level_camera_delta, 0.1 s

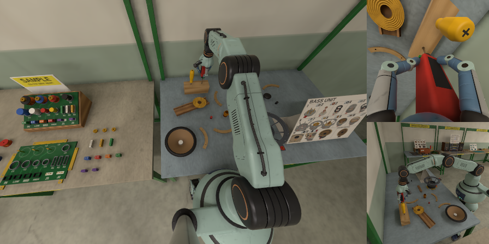R 143 581 717, -2 99 16, -9 -16 98, 41, tips 0 -26 145, 26 15 146, -26 14 146. Base. Camera 751, 0 87 48, 100 0 0

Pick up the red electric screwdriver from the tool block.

R501461499500500500485t500522490i469484483m531485483 B500500500
